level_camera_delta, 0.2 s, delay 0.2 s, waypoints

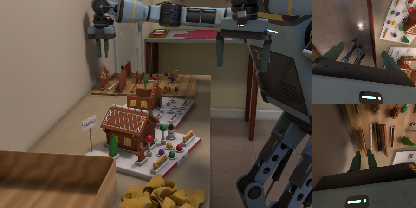R -238 341 1599, 0 100 0, 99 0 -14, 20. L 224 236 956, 0 100 0, -85 0 52, 110. Base. Camera 501, 0 34 94, 100 1 0

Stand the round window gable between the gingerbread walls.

R500535500500499500500 L500500500500500499500 B500500500
